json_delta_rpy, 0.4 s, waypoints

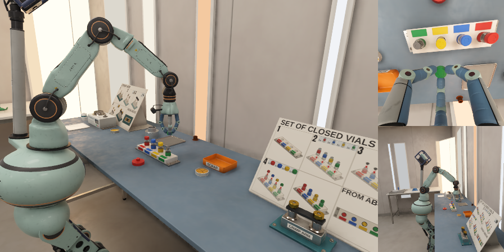R 416 -262 126, 0 0 -100, 66 75 0, 19, tips 0 -18 146, 15 9 146, -15 8 146. Base. Camera -399 -1100 491, 72 63 -28, 66 -75 2

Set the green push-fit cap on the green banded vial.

{"arm": {"position": {"x": -55.4, "y": -47.8, "z": -11.2}, "rotation": {"roll": -0.3, "pitch": 0.1, "yaw": 4.3}, "grip": 0.03, "thumb": {"thumb_x": 0.0, "thumb_y": 8.1, "thumb_z": -3.4}, "index": {"index_x": -11.1, "index_y": -6.1, "index_z": -5.8}, "middle": {"middle_x": 11.2, "middle_y": -6.3, "middle_z": -5.8}}, "base": {"forward": 0.0, "left": -0.1, "turn_left": 0.0}}
